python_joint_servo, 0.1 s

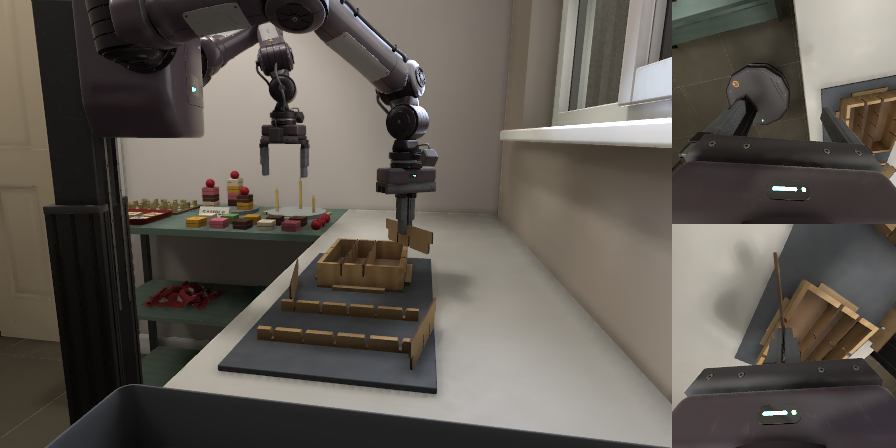R joints 98 24 -119 75 -66 13 34, 567 -168 120, 0 0 -100, -95 -31 0, 2. L joints 132 38 -130 139 -59 13 -120, 321 151 210, -1 0 -100, 84 -54 0, 110. Torso joints 738. Base. Camera 345 -1030 301, 9 98 -19, 100 -9 0
right.servo_j([1.715, 0.425, -2.084, 1.312, -1.159, 0.230, 0.592])
right.gripper.move(0.002)
left.servo_j([2.298, 0.667, -2.271, 2.427, -1.028, 0.220, -2.096])
left.gripper.move(0.110)
torso.move(0.738)
base.move(0.000, 0.000, 0.000)

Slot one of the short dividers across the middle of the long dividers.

right.servo_j([1.750, 0.402, -2.116, 1.424, -1.126, 0.228, 0.376])
right.gripper.move(0.000)
left.servo_j([2.296, 0.667, -2.272, 2.426, -1.027, 0.217, -2.097])
